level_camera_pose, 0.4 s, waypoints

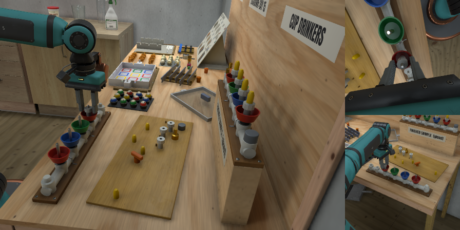R -244 402 745, 0 100 0, -98 0 18, 35. Camera 496, 3 48 87, 100 -6 0
R439601436500600500402500518035

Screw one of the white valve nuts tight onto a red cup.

R439601436500600500431500428035
